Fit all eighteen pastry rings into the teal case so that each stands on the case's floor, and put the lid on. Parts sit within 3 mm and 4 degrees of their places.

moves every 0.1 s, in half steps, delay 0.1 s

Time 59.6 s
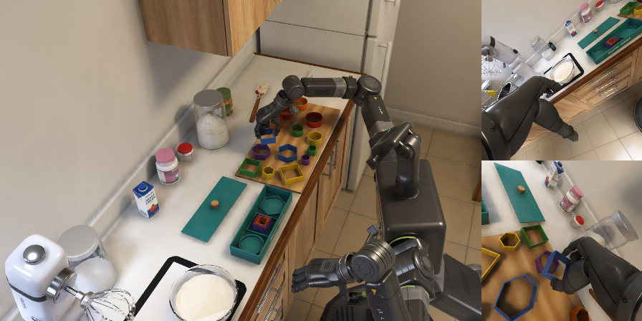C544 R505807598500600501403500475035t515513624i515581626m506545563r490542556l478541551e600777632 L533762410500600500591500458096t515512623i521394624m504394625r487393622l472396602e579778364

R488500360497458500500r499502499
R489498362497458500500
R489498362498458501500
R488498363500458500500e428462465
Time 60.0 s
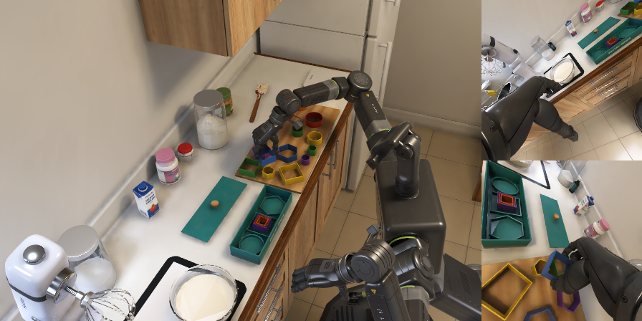C544 R503807573500600500413500451035t515513624i515581626m506545563r490543556l478542551e588768628 L533763410500600500591500458096t515512623i521394624m504394625r487393622l472396602e579778364

R489498362500458500500e420468458
R489500364497458500500
R489500364497458500500
R488500363497458500500
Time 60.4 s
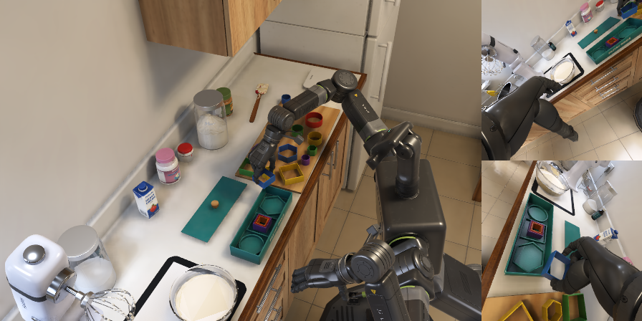C544 R501807545501600501432501427035t515513624i515581626m506545563r490543556l478542551e571761617 L533763410500600500591500458096t515512623i521394624m504394625r487393622l472396602e579778364

R487502369498460501500
R490510377498462501500
R492520402498470501500
R497526434498480501500
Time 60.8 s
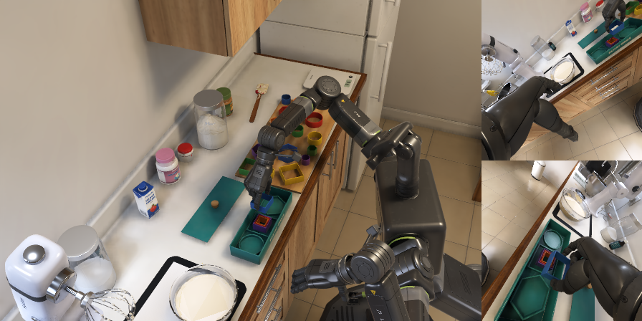C544 R498809519500600501454501411035t515513624i515581626m506545563r490543556l478542551e555759603 L533763410500600500591500458096t515512623i521394624m504394625r487393622l472396602e579778364

R498526467498488501500
R499516490e489514496
R500508500e494510500
Re500504503
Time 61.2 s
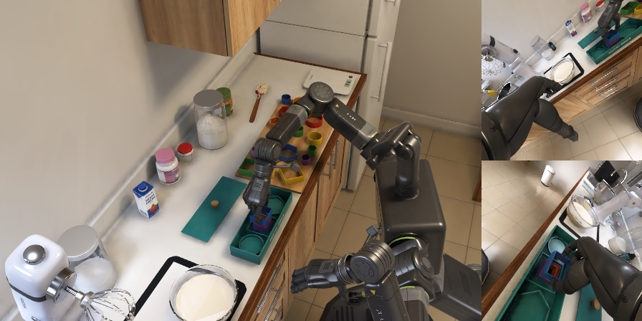C544 R497814515500600500458500409035t515513624i515581626m506545563r490543556l478542551e552761600 L533763410500600500591500457096t515512623i521394624m504394625r487393622l472396602e579778364

hold
hold
hold
R503498503
hold
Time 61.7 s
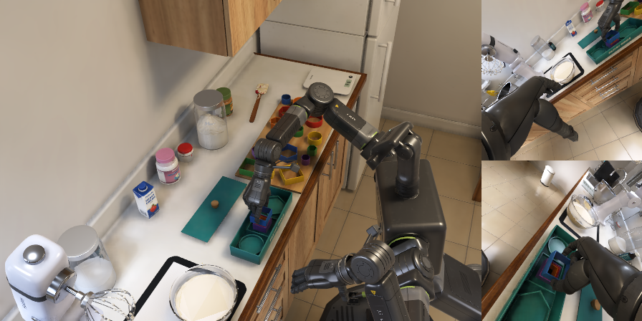C544 R498814515500600500458500409035t515513624i515581626m506545563r490543556l478542551e552761600 L533763410500600500591500458096t515512623i521394624m504394625r487393622l472396602e579778364

R504498505
R505496506
hold
hold
hold
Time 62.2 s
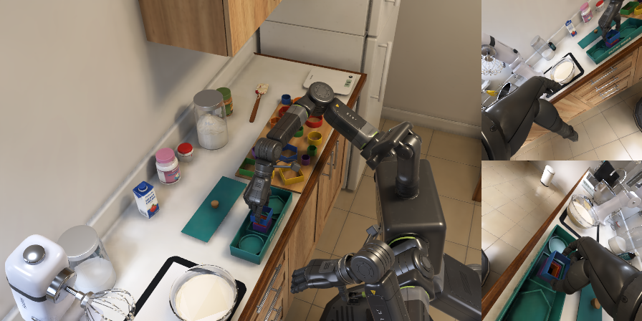C544 R498813515500600500458500409035t515513624i515581626m506545563r490543556l478542551e552761601 L533763410500600500591500457096t515512623i521394624m504394625r487393622l472396602e579778364

R501500502500502500500
R503504500500504500500
R504506499500506500500
R503508500
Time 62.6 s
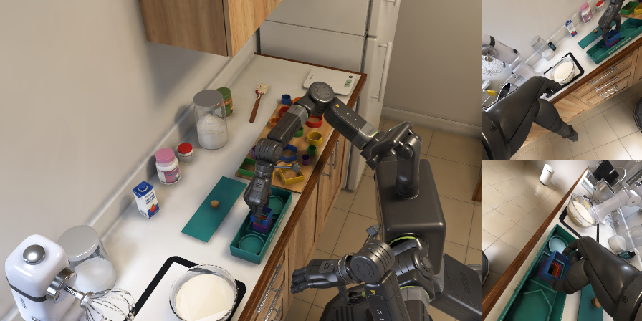C544 R498815515500600500456500410035t515513624i515581626m506545563r490543556l478542551e552761601 L533763410500600500591500457096t515512623i521394624m504394625r487393622l472396602e579778364

R504510502
R503512503
R501510502t502515498
R501510502
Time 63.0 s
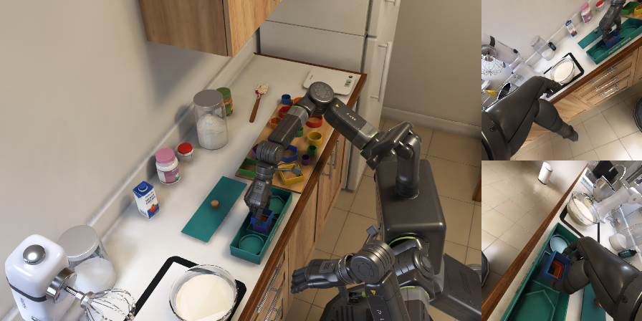C544 R498817515500600500455500410035t515513624i515581626m506545563r490543556l478542551e552761601 L533763410500600500591500458096t515512623i521394624m504394625r487393622l472396602e579778364

R501510502
R503510503
R503510503
R501510502498498501500
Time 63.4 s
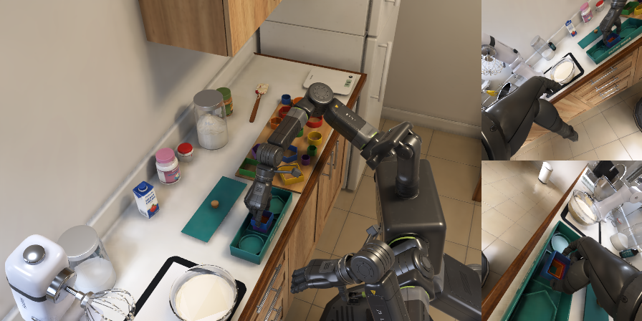C544 R498819515500600500455500410035t516513624i515581626m506545563r490543556l478542551e552762601 L533763410500600500591500458096t515512623i521394624m504394625r487393622l472396602e579778364

R501510502
R501510502
R503510503
R504510502
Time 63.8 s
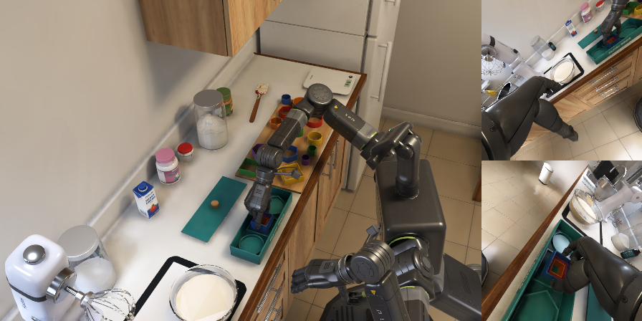C544 R498822515500600500456500410035t516513624i515581626m506545563r490543556l478542551e551763601 L533763410500600500591500458096t515512623i521394624m504394625r487393622l472396602e579778364

R503510500
R501510502
R501510502
R501506502
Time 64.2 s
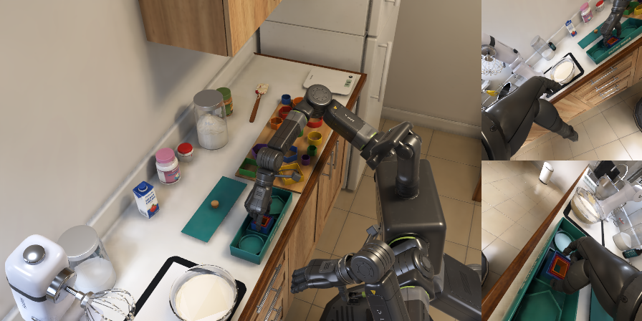C544 R498824515500600500456500410035t516513624i515581626m506545563r490543556l478542551e551764601 L533763410500600500591500458096t515512623i521394624m504394625r487393622l472396602e579778364

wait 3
Rt500508499i500492499
Rt500501500i500499500
Rt500499500i500501500
Rt500499500i500501500
Rt500498500i500502500
Rt500498500i500502500
Rt500492500i500508500m500499504r500499502l500499502
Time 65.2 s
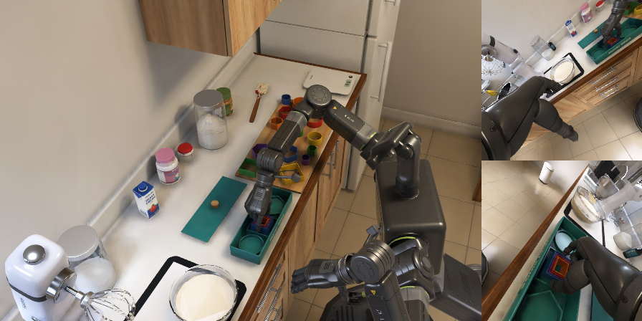C544 R498825515500600500456500410039t515510624i515583625m506545563r490543556l478542551e551764601 L533763410500600500591500458096t515512623i521394624m504394625r487393622l472396602e579778364

Rt500489500i500511500m500498507r500498506l500499503
Rm500498507r500499504l501497504
Rm500500506r501497504l501499505
Ri500501500m500500505r501498504
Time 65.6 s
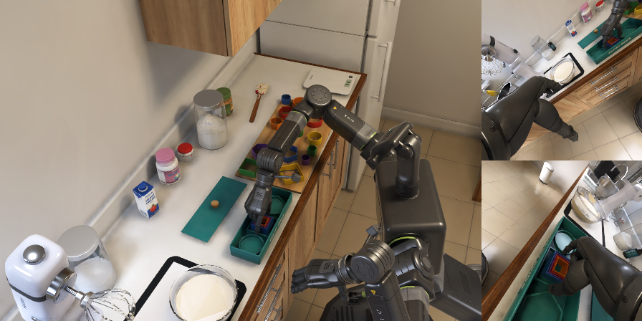C544 R498825515500600500456500410053t515500624i515594626m506543570r490541560l478539555e551764601 L533763410500600500591500458096t515512623i521394624m504394625r487393622l472396602e579778364

Rl500500503
R503496503m500500502r500500502
R503490503r499500502l500500502
R501474502
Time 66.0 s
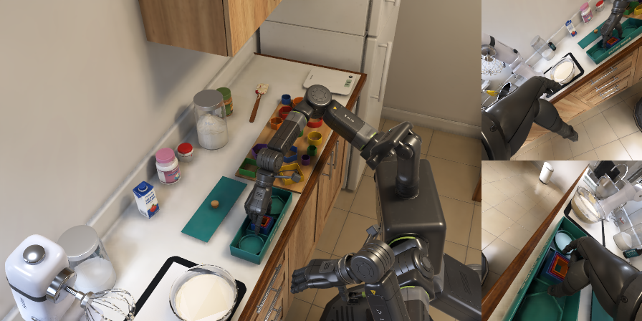C544 R498825515500600500456500410055t515499624i515594626m506543574r491539564l478539558e551764601 L533763410500600500591500458096t515512623i521394624m504394625r487393622l472396602e579778364

R501450502r500501501
R502434509r500501501
R500428524
R495436552
